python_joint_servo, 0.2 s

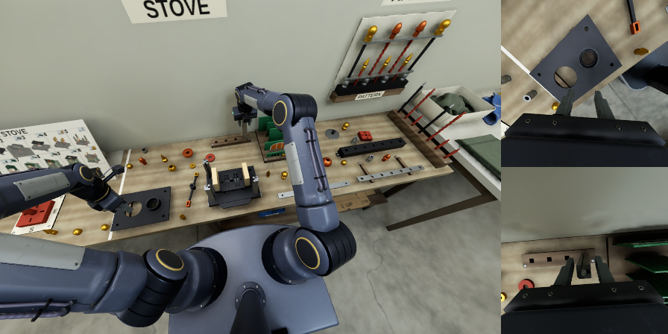R joints -11 65 -4 51 -22 54 18, 700 -115 127, 26 0 -97, 0 -100 0, 40. L joints 41 16 10 114 -29 43 -57, 342 410 141, 0 -1 -100, -71 -71 1, 38. Torso joints 476. Base. Camera 41 -13 756, 52 -11 -85, -20 -98 0
right.servo_j([-0.189, 1.139, -0.076, 0.884, -0.381, 0.940, 0.315])
right.gripper.move(0.040)
left.servo_j([0.718, 0.275, 0.179, 1.993, -0.505, 0.757, -0.986])
left.gripper.move(0.038)
torso.move(0.476)
base.move(0.000, 0.000, 0.000)

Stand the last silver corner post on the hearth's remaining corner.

right.gripper.move(0.004)
